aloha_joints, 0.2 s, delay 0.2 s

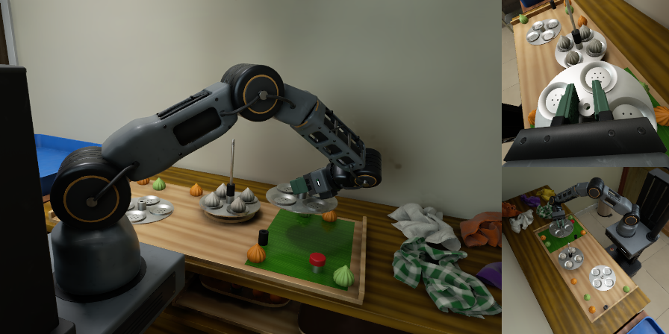R joints 48 53 72 50 94 46, 491 -267 161, 29 83 -48, 94 -33 0, 23. Torso joints 508. Base. Camera -344 -404 466, 91 30 -30, 33 -94 7
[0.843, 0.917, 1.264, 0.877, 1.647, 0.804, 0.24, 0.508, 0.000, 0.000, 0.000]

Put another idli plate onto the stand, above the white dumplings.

[0.759, 0.660, 1.486, 0.947, 1.602, 0.885, 0.00, 0.508, 0.000, 0.000, 0.000]
